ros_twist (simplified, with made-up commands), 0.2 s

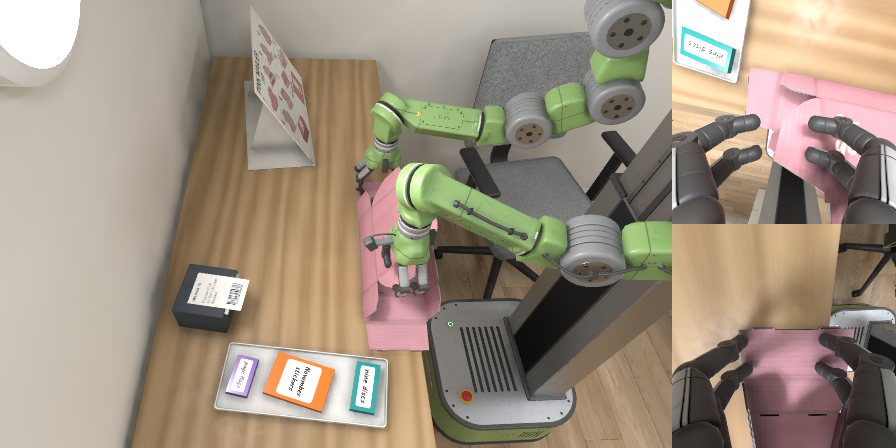R 454 -274 17, 0 0 -100, -100 2 0, 77, tips 18 -47 147, 18 46 146, -18 44 146, -18 -46 146. L 465 100 145, 2 9 -100, 13 -99 -9, 45, tips 18 31 130, 18 -31 131, -18 -31 131, -18 31 130. Base. Camera 667 608 976, -7 -61 -79, -100 5 5

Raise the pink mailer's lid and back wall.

right_twist: {linear: {x: -0.002, y: 0.000, z: 0.001}, angular: {x: 0.00, y: 0.00, z: 0.00}}
right_gripper: {position: 0.073}
right_thumb: {thumb_x: 0.000, thumb_y: 0.000, thumb_z: 0.000}
right_index: {index_x: 0.000, index_y: -0.005, index_z: 0.000}
right_middle: {middle_x: 0.000, middle_y: 0.000, middle_z: 0.000}
right_ring: {ring_x: 0.000, ring_y: 0.000, ring_z: 0.000}
left_twist: {linear: {x: -0.021, y: -0.064, z: -0.128}, angular: {x: -0.02, y: 0.09, z: -0.59}}
left_gripper: {position: 0.045}
left_thumb: {thumb_x: 0.000, thumb_y: 0.000, thumb_z: 0.000}
left_index: {index_x: 0.000, index_y: 0.000, index_z: 0.000}
left_middle: {middle_x: 0.000, middle_y: 0.000, middle_z: 0.000}
left_ring: {ring_x: 0.000, ring_y: 0.000, ring_z: 0.000}
cmd_vel: {linear: {x: 0.000, y: 0.000}, angular: {z: 0.00}}
